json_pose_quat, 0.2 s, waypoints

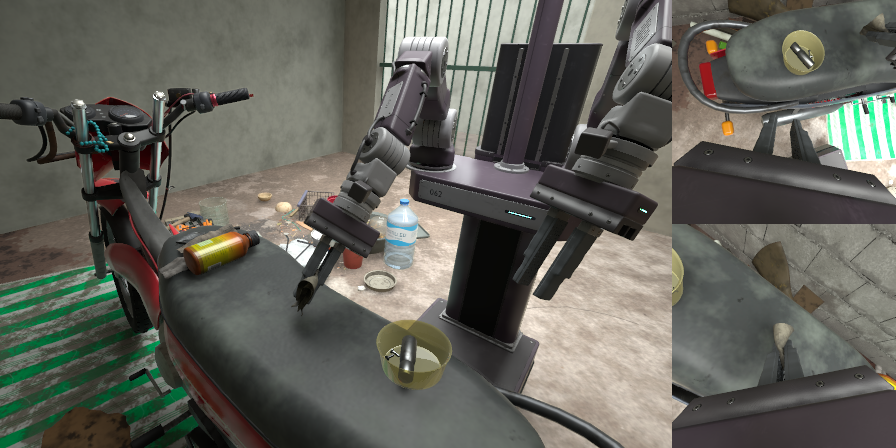R 668 -90 39, 66 -8 -75, 50 -69 52, 5. L 525 195 117, 33 -19 -92, -49 -87 0, 22. Camera 984 239 384, -69 -58 -44, -65 76 1
{"right": {"position": [0.668, -0.090, 0.039], "rotation": [0.172, 0.865, 0.354, 0.311], "gripper": 0.005}, "left": {"position": [0.525, 0.195, 0.117], "rotation": [0.050, 0.949, -0.250, 0.187], "gripper": 0.022}}

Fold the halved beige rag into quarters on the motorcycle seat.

{"right": {"position": [0.687, -0.114, 0.035], "rotation": [0.304, 0.824, 0.337, 0.338], "gripper": 0.007}}
